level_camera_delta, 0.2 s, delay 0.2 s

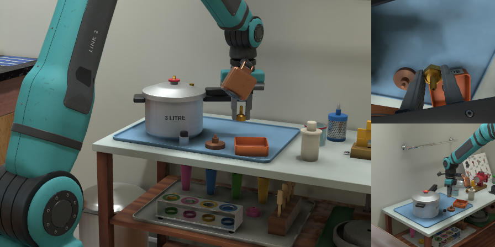R 154 405 1554, 0 100 0, 100 0 4, 25. Camera 488, 0 27 96, 100 -1 0

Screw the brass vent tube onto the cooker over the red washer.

R494483503500461500496
